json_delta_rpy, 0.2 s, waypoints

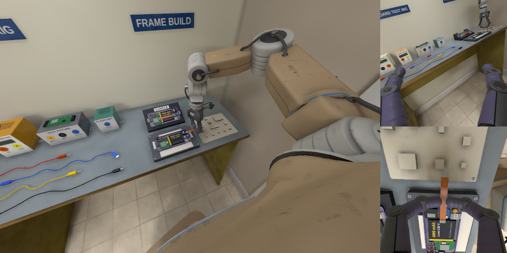R 416 -331 867, 0 -1 -100, -97 26 0, 5, tips 0 -11 130, 0 11 131. L 171 483 980, 72 -69 -7, -69 -68 -25, 126, tips 0 75 146, 0 -74 147. Base. Head -37 45. Camera 87 -48 1331, 56 -42 -71, -60 -80 0

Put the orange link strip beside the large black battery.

{"right": {"position": {"x": 10.2, "y": 47.9, "z": -1.1}, "rotation": {"roll": 0.3, "pitch": 0.0, "yaw": 0.0}, "grip": 0.00, "thumb": {"thumb_x": 0.0, "thumb_y": 2.6, "thumb_z": -1.4}, "index": {"index_x": 0.0, "index_y": -3.4, "index_z": -1.9}}, "left": {"position": {"x": -0.1, "y": -0.1, "z": 0.0}, "rotation": {"roll": 0.0, "pitch": -0.1, "yaw": 0.0}}, "base": {"forward": 0.1, "left": 0.0, "turn_left": 0.0}, "head": {"pan": 0.1, "tilt": 0.0}}
